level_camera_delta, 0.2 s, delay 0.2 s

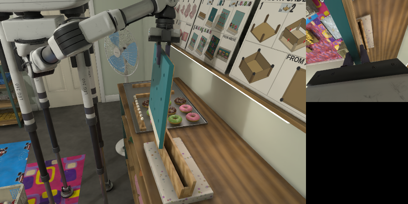R 31 242 841, -7 97 -22, 98 11 15, 19. Base. Camera 1430, -1 44 90, 100 2 0

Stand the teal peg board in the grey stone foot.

R534499419501494506481 B500500500
